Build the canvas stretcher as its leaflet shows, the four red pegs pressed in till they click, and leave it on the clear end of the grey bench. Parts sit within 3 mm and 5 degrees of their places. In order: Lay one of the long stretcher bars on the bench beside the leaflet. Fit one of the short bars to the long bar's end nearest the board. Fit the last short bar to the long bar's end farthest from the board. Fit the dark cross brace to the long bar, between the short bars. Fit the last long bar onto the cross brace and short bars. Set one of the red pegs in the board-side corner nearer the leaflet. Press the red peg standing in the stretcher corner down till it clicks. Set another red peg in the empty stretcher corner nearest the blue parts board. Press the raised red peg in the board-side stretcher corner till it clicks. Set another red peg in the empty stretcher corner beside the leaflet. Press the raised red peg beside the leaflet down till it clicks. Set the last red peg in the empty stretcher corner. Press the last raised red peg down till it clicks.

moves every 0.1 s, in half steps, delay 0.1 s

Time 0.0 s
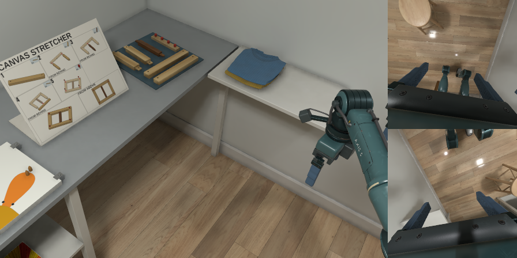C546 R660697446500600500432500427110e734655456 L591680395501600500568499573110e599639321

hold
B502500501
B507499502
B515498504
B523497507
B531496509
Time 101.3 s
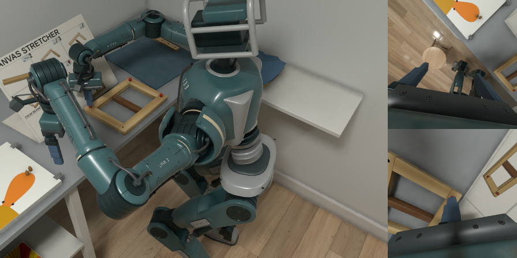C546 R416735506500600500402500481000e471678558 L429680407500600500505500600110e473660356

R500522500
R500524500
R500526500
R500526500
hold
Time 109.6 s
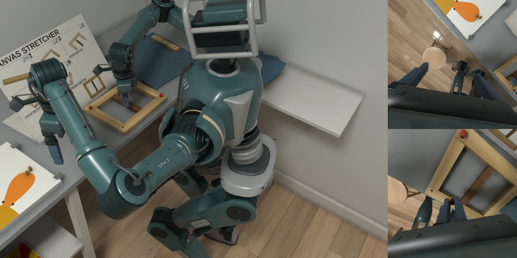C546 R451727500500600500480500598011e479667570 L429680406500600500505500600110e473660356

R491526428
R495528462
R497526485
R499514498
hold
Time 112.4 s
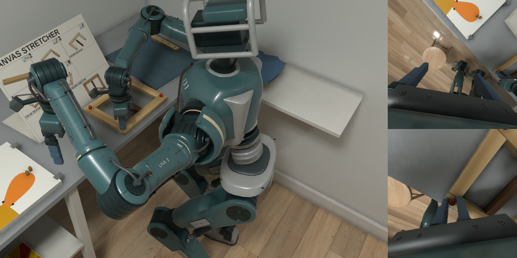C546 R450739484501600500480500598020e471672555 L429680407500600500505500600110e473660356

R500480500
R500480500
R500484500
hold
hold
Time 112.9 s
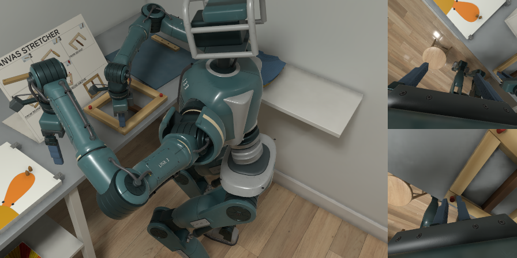C546 R450735484501600500480500598020e471670556 L429680407500600500505500600110e473660356

R500500500
R500500500500500500480
hold
hold
hold
hold
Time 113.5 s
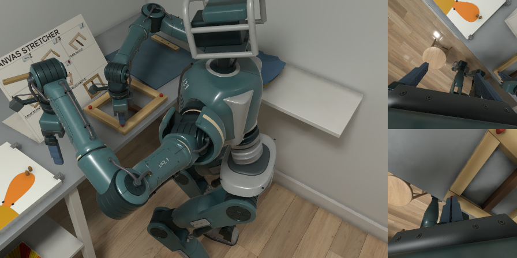C546 R450735484501600500480500598000e471670556 L429680407500600500505500600110e473660356

hold
R500504500
R500512500
R500518500
R500518500
R500522500
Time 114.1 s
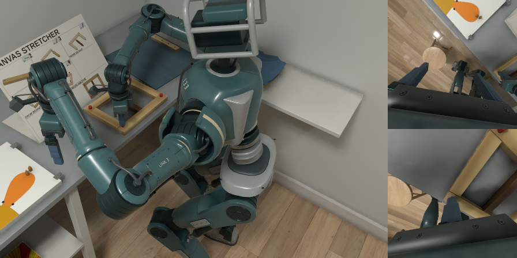C546 R449736484500600500480500598000e471671556 L429680407500600500505500600110e473660356

R500524500
R500524500
hold
hold
R502508499
R502498499
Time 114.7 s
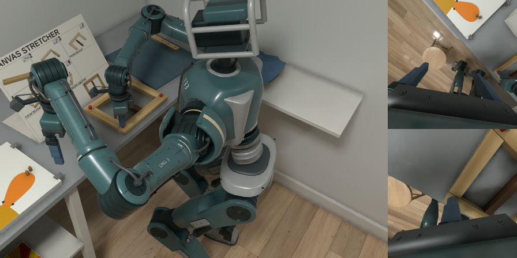C546 R449738484500600500480500598000e471671556 L430680407500600500505500600110e473660356

R502486499
R501470502498500501540
R503444510498500501540
R506426525500500500540
R513422552500500500540
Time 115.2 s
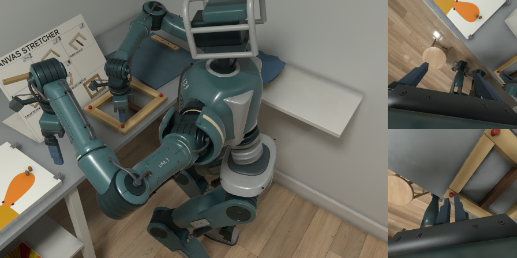C546 R450729486500600500480500598016e472668557 L429680407500600500505500600110e473660356

R519430579499500498540
R524446600499500498540
R527460608502500499540
R529470610502500499540
R530474611500500497540
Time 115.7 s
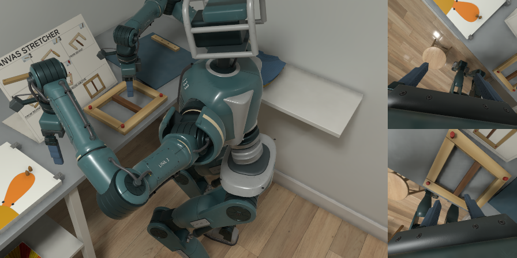C546 R455714509500600500480500598061e484662575 L429680407500600500505500600110e473660356

R529476614499500498540
R528476612500500500536e587508568
R527476608e588508558
R527478604e582510547
R522482587
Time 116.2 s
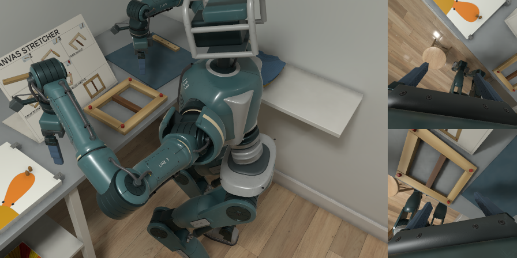C546 R462708538500600499480501598106e506664595 L429680407500600500505500600110e473660356

R517486569
R511490546
R506494530
R503498515
hold
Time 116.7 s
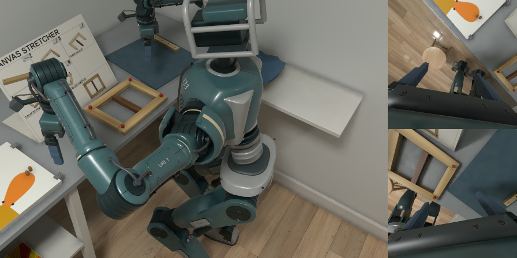C546 R465705552500600500480500598110e519667602 L429680407500600500505500600110e473660356

R500500500
hold
hold
hold
hold
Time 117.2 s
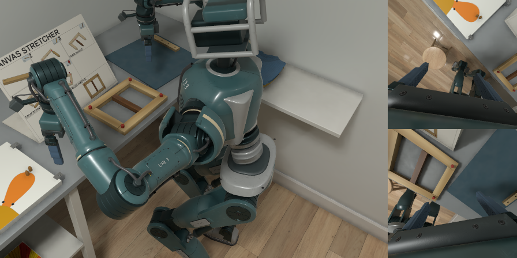C546 R465705552500600500480500598110e519667602 L429680407500600500505500600110e473659356

hold
hold
hold
hold
hold
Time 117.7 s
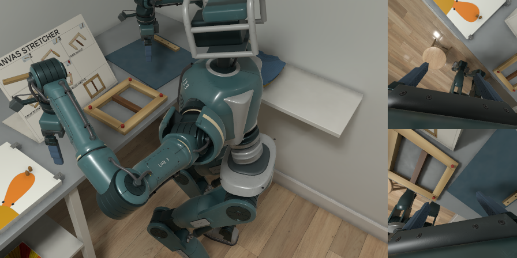C546 R465705552500600500480500598110e519667602 L429680407500600500505500600110e473659356

done
